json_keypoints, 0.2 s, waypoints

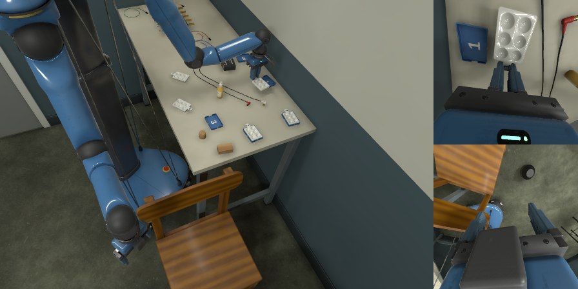R 495 -404 59, 0 0 -100, 0 -100 0, 94. L 381 561 57, 0 -1 -100, -38 -92 1, 14. Base. Camera 825 -522 1000, -30 52 -80, 83 56 6
{"right": {"points": [494.7, -403.7, 179.2, 494.6, -346.7, 59.3, 494.6, -460.7, 59.2]}, "left": {"points": [381.7, 562.1, 176.8, 374.9, 545.1, 57.0, 387.9, 576.5, 56.6]}, "base": [0.0, 0.0, 0.000]}

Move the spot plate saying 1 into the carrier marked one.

{"right": {"points": [494.5, -403.8, 179.3, 494.4, -346.8, 59.3, 494.4, -460.8, 59.3]}, "left": {"points": [381.3, 592.7, 175.4, 377.5, 583.3, 55.4, 385.1, 601.8, 55.4]}}
